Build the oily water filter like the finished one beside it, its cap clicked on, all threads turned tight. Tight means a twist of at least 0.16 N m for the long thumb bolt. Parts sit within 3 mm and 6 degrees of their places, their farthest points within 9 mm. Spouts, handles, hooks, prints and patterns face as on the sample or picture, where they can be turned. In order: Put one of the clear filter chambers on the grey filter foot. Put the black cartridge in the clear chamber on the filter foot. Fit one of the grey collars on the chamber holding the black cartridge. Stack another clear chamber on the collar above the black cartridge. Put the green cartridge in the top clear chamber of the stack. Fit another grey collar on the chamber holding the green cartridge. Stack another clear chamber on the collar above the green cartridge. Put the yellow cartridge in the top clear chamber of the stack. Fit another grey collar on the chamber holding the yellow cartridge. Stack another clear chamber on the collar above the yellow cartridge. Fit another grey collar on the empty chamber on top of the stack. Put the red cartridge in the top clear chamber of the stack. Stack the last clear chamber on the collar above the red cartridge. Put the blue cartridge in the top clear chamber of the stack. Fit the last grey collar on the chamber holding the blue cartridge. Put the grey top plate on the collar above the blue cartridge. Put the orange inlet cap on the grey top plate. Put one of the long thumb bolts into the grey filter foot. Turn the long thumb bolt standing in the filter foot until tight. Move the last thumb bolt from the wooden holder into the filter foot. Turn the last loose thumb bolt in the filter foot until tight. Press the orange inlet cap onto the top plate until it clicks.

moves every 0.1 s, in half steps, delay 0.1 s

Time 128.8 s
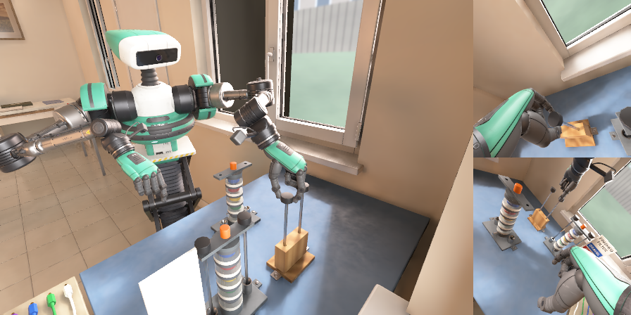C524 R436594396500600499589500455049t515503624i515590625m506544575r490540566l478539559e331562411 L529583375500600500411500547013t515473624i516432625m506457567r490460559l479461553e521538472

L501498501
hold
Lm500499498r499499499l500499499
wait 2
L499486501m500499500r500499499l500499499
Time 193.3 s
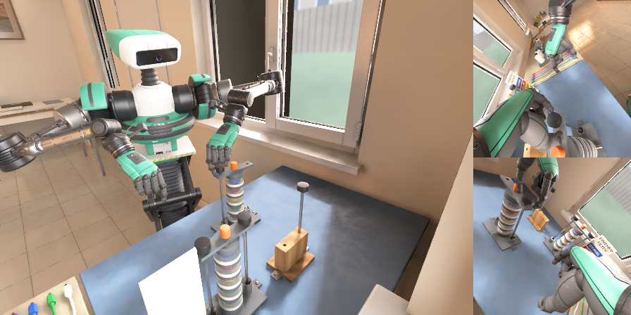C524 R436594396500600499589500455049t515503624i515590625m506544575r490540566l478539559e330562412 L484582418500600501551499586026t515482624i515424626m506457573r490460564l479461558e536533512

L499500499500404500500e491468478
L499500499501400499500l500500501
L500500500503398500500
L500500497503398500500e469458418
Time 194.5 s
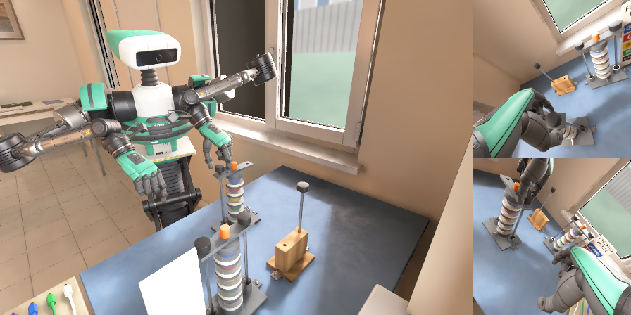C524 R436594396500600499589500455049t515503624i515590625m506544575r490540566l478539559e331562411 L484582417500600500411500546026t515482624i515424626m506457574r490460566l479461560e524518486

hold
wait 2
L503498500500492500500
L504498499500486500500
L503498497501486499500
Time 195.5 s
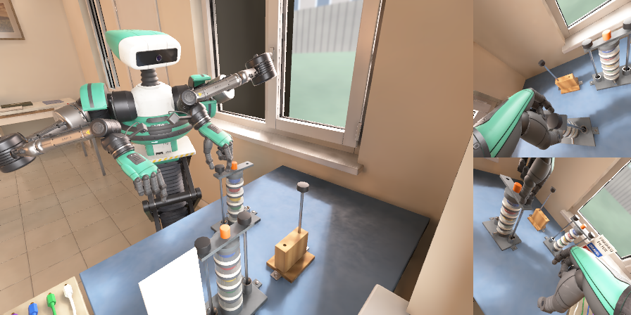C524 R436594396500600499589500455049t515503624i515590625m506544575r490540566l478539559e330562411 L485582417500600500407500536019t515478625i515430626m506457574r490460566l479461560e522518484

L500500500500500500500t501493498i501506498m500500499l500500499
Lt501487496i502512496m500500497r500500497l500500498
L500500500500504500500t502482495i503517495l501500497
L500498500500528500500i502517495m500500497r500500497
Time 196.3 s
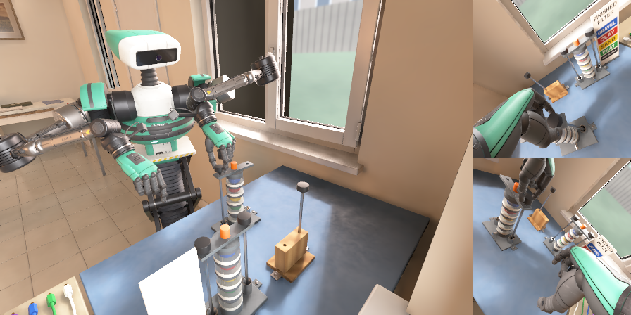C524 R436594396500600500589500455049t515503624i515590625m506544575r490540566l478539559e330562411 L484582417500600501425499566014t515474624i515433625m506457569r490460561l479461555e527520492

L500496500497614503500
L500496500497608503500m500500497r500499498l500499498e524542575
L503496500496600501500
L503496500496596501500
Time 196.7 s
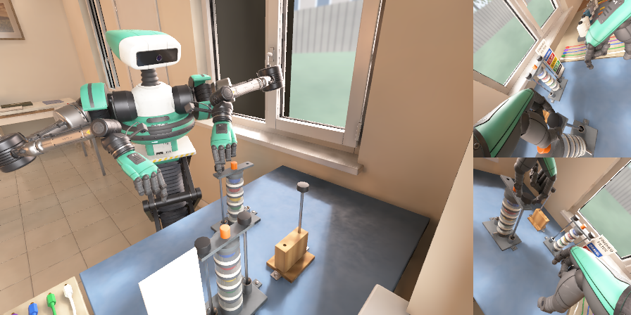C524 R436594396500600499589500455049t515503624i515590625m506544575r490540566l478539559e330562411 L484582417500600501504499600014t515474624i515433625m507456565r491460558l479460553e535529510

L504498499499596501500m500499498r499499499l500499499
L503500497499596501500
L501500499499602501500
L501500499499606501500m500499499r500499499l500499499
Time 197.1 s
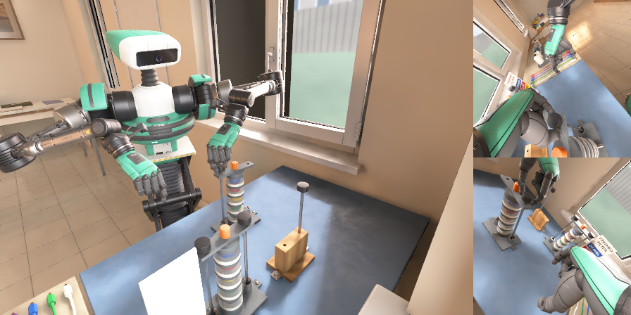C524 R436594396500600499589500455049t515503624i515590625m506544575r490540566l478539559e330562411 L485582417501600500567499575015t515474624i515433625m507456563r490459557l478459552e536534511

L500500500500612500500
L500500500500610500500
L499500499501596501500
L499500499501574501500e475504434
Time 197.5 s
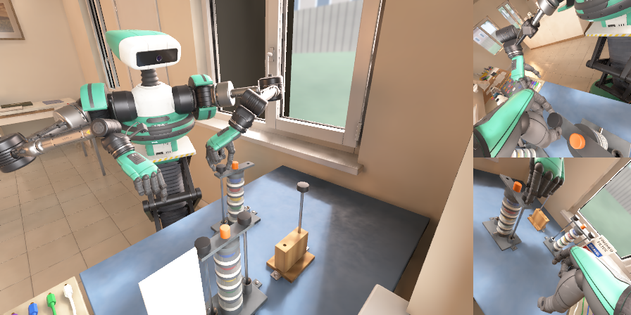C524 R436594396500600499589500455049t515503624i515590625m506544575r490540566l478539559e331562411 L485582417500600500600500507015t515474624i515433625m507455563r490458556l478458551e534537497

L499500501500542500500
hold
hold
hold
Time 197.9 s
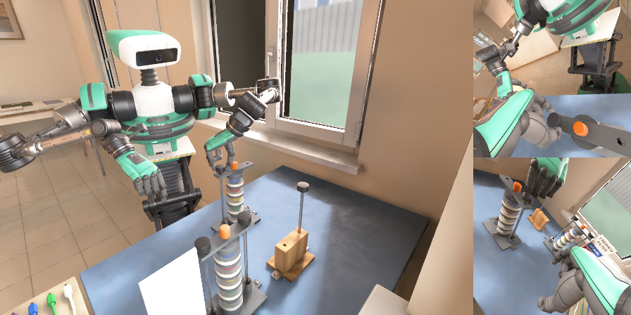C524 R436594396500600499589500455049t515503624i515590625m506544575r490540566l478539559e331562411 L485582417500600500598500481015t515474624i515433625m507455562r490458556l478458551e531538488

hold
Lt501490498i502510498r500499500
Lt500498500i500502500r500499500
Lt500501500i500499500r500501500
Lt500502500i500499500r500501500
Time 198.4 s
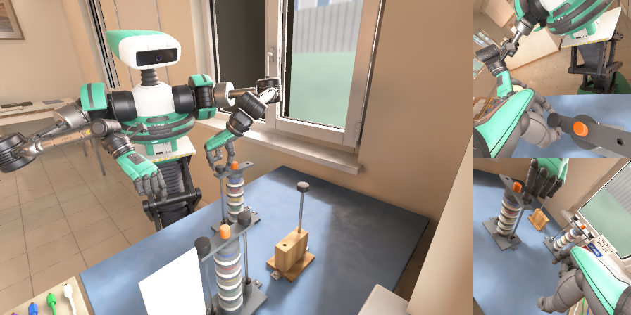C524 R436594396500600500589500455049t515503624i515590625m506544575r490540566l478539559e330562411 L485582417500600500598500481016t515474624i515433625m507455562r490458556l478458551e531538488

Lt500502500i500499500
L500500500500496500500t500503500i500498500
L500498500500480500500t501506500i500494500m500501503r500501502l500501502
L500498500500462500500t501505500m500502507r500501504l500501503
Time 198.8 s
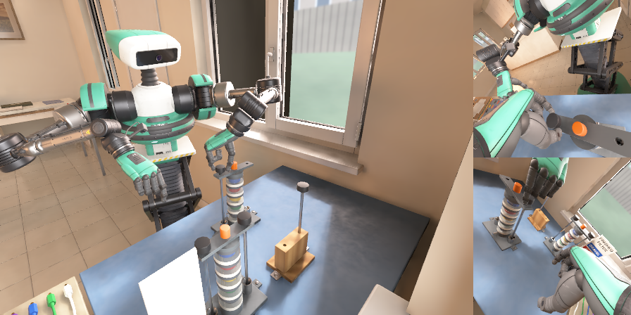C524 R436594396500600499589500455049t515503624i515590625m506544575r490540566l478539559e330562411 L485582417500600500598500482019t514477624i515430626m507455562r490458556l478458551e531538488

L500498500500444500500m500502507l501502506e519496551
L501498501500436500500m500501507r500501506l500501504
L499498501499448501500m500500505
L499498501499466501500r500500504l500500502
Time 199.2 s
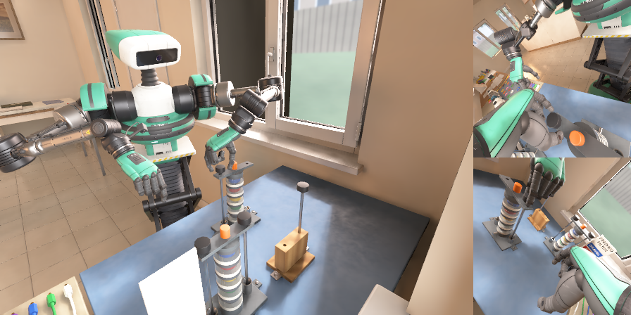C524 R436594396500600500589500455049t515503624i515590625m506544575r490540566l478539559e330562411 L485582417501600501598499517026t515482624i515425626m507457570r490460561l478460556e534537497

Lm500499502r500500502
L500498500500496500500r500500502
Ll501500501
L500500500
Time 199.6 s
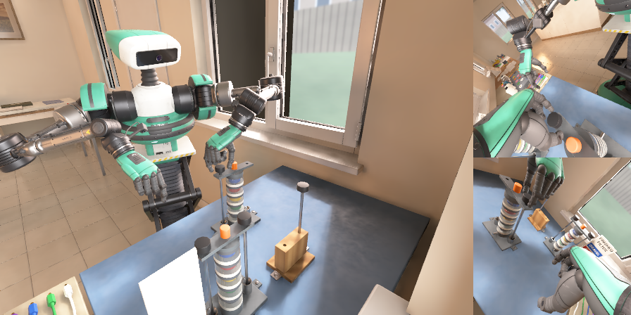C524 R436594396500600499589500455049t515503624i515590625m506544575r490540566l478539559e330562411 L484582417500600500595500532026t515482624i515425626m507456574r490460565l478460558e535537501

Ll500500501
Ll500501501
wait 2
L500500500500494500500
L500500500500488500500
L499498501500486500500
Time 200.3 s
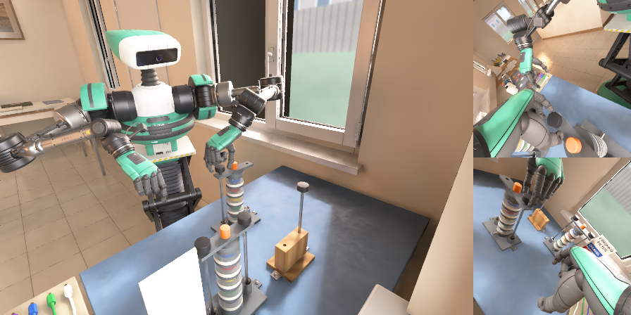C524 R436594396500600499589500455049t515503624i515590625m506544575r490540566l478539559e330562411 L485582417500600500594500535026t515482624i515425626m507456574r490460566l479461559e535538501

L497498500500490500500t500497500i500504500e501494507
L497500500500494500500t500491500i500509500e501494507
Lt500488500i500513500e500494503
Lt500497500i500503500
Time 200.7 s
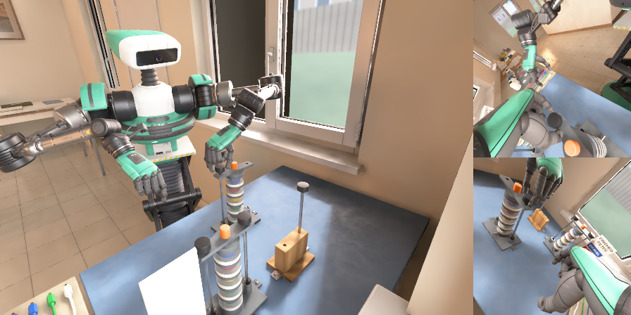C524 R436594396500600499589500455049t515503624i515590625m506544575r490540566l478539559e330562411 L484582417500600500591500541018t515477624i515430626m507456574r490460566l479461559e535537503

Lt501491498i502511497m500500499r500499499l500500499
Lt502477492i504523491m500500497r500500497l501500498
L500500500500504500500t504466486i506534485l501500497
L500498500500524500500m500500497r500500497
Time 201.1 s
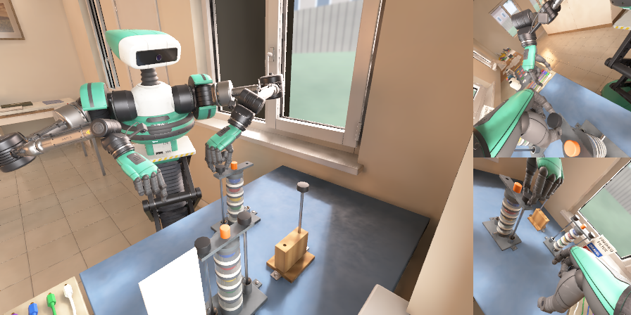C524 R436594396500600500589500455049t515503624i515590625m506544575r490540566l478539559e330562412 L484582417500600500591500541014t515474624i516433625m507456572r490460564l479461558e535536503

L501498501500548500500t504466486i506533485m500500497r500500497l501500497
L500500500500564500500m500500497r500500497
L500500500500562500500t503467487m500500497r500500497l500499498
L500500500500540500500m500500497r500500497l500500498
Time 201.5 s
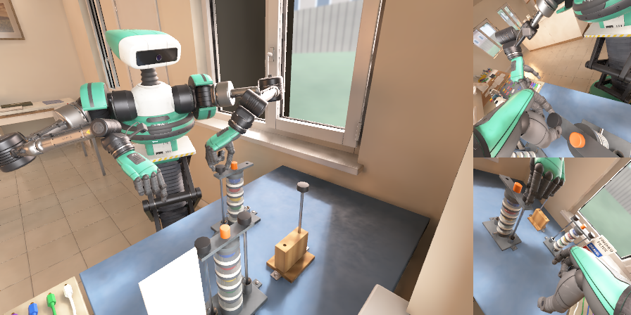C524 R436594396500600499589500455049t515503624i515590625m506544575r490540566l478539559e330562412 L484582417500600500600500507013t516473624i515434625m507456569r491460561l480461555e534538496

hold
Lm500500497r499499498l500499498
hold
hold
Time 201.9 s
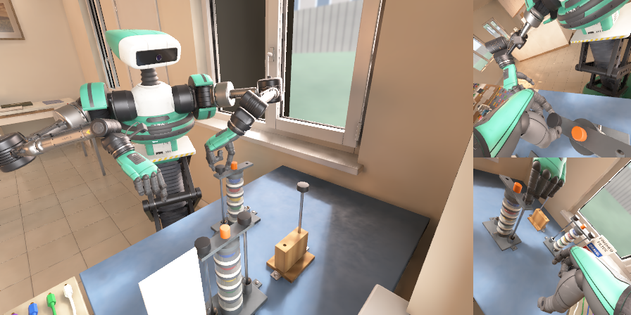C524 R436594396500600499589500455049t515503624i515590625m506544575r490540566l478539559e330562411 L484582417500600500600500495013t515473624i515434625m507456566r490460558l479461553e532538492

Lm500499498r500499499l500499499
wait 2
Lt501482495i503518495
Lt500501500i500501500m500501501
Li500499500
Lt500501500i500499500l500500501
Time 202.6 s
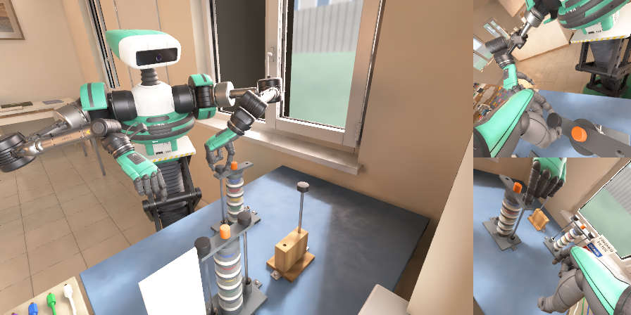C524 R436594396500600499589500455049t515503624i515590625m506544575r490540566l478539559e330562412 L484582417500600500600500496016t515475624i515432626m507455563r490459557l478459551e532538492

Lt500501500i500498500
L500500500500496500500t500502500i500498500
L500500500500480500500t500508500i500492500m500500504r500500503l501502502e506492519
L500498500500462500500t500507500i500493500m500500506r500501503l501501504
L500498500500444500500t500504500i500497500m499500506l500500504
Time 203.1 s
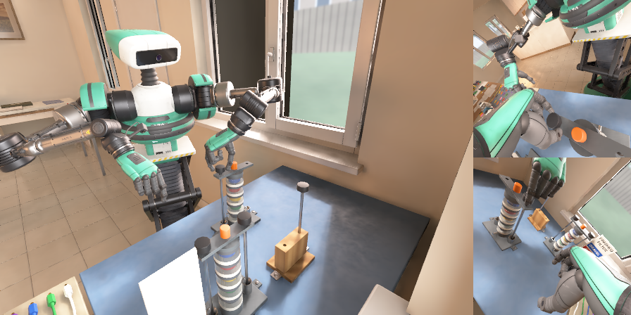C524 R436594396500600499589500455049t515503624i515590625m506544575r490540566l478539559e330562412 L484582417500600500600500498019t515477624i515430626m507456564r490459557l478459552e532538493

L499498501500436500500m499500506r500501505l500501503
L499498501500448500500m500500505l500500502
L500498500499466501500m500500502r500500504l500500502
L500500500m500500502r500500502l500500502
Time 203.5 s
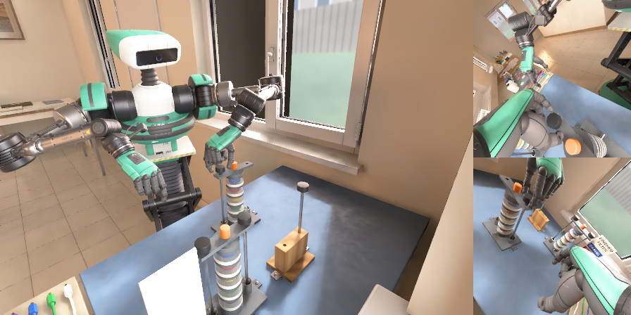C524 R436594396500600499589500455049t515503624i515590625m506544575r490540566l478539559e330562411 L484582417500600500592500540027t515482624i515425626m506456573r490460563l478461557e535537502

L500500500500496500500r500500502
hold
L500498500500500500500l501500501
hold
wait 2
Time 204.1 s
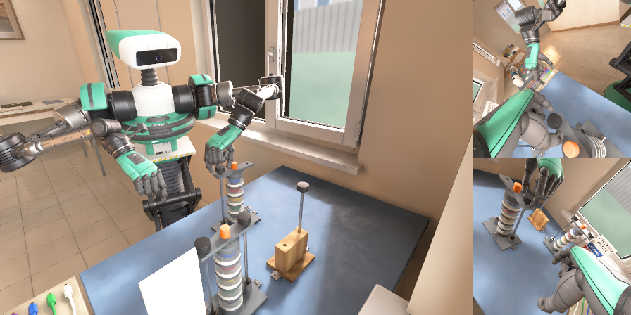C524 R436594396500600499589500455049t515503624i515590625m506544575r490540566l478539559e330562411 L484582417500600500589500546026t515482624i515425626m506457574r490460566l479461559e536537504

L500500500500488500500e502494511
L500500500500476500500
L500498500500474500500
L500496500500478500500t500497500i500504500
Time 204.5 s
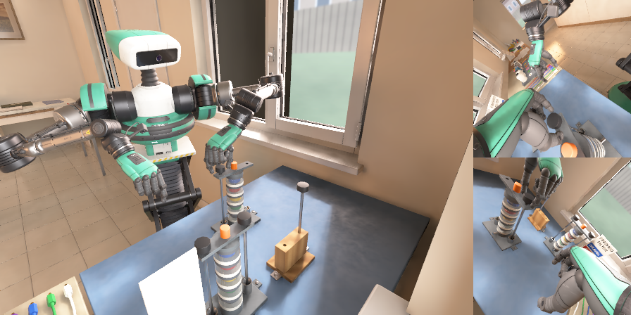C524 R436594396500600500589500455049t515503624i515590625m506544575r490540566l478539559e331562411 L484582417500600500583500555026t515482624i515425626m506457574r490460566l479461559e536536506

Lt500492500i500510500
L500500500500494500500t500488500i501513500
Lt500489500i500507500
L501500501500500500500t500496499i501507498
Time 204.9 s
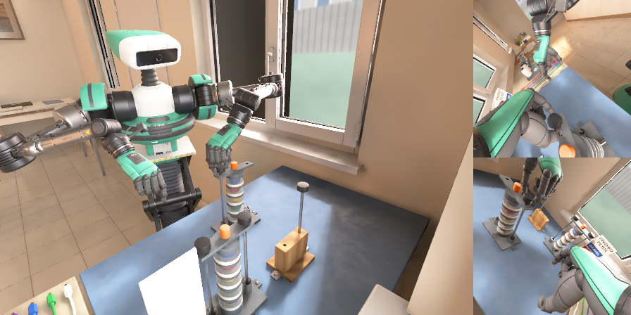C524 R436594396500600499589500455049t515503624i515590625m506544575r490540566l478539559e331562411 L484582417500600500578500562016t515475625i515432626m506457574r490460566l479461559e536536507

Lt501484495i503520493m500500497r500499498l500500498
L500500500500504500500t503472489i506532486r500500497
L500500500500526500500t504467487i506533485m500500497l501500497
L500500500500550500500t504466486i507534485m500500497r500500497e495502467
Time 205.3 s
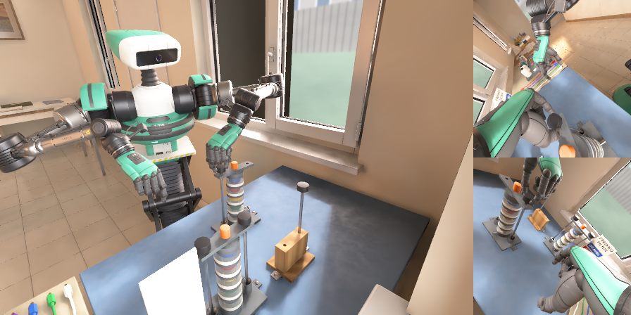C524 R436594396500600499589500455049t515503624i515590625m506544575r490540566l478539559e331562411 L484582417500600500580500560014t515474624i515434625m506456572r490460564l479460558e536536507

L500500500500562500500m500500497r500500497l501500498
L500500500500560500500m500500497r500500497l500500498
L500500500500540500500m500500497r500500497l500500498
hold
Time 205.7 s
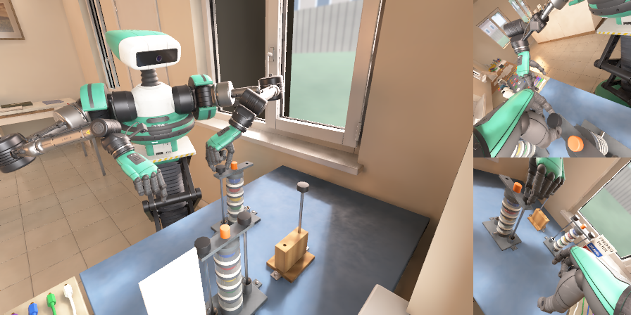C524 R436594396500600499589500455049t515503624i515590625m506544575r490540566l478539559e331562411 L484582417500600500597500522013t515473624i515434625m506456568r490460561l479460555e534537499

Li507535484m500500497r500499497l500499498
L500500500500500500500
L500500500m500500497l500499498
Lm500499498r499499498
hold
Lm500499499r499499499l500499499
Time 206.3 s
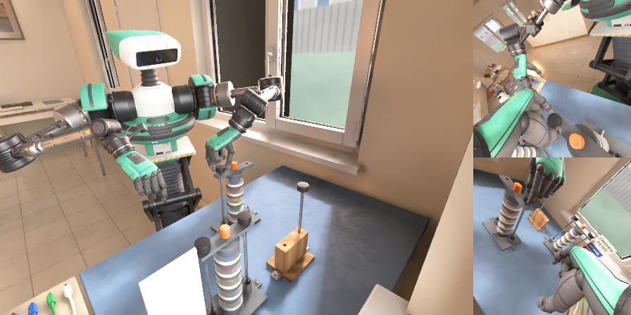C524 R436594396500600499589500455049t515503624i515590625m506544575r490540566l478539559e331562411 L484582417500600500598500519013t515473624i515434625m506456564r491459557l479459552e534538497

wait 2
Lt501483495i503519494
L500500500500498500500t499500500i500501500l500501500
Lt500501500i500499500
L501500501500500500500t500501500i500498500
Lt500501500i500498500
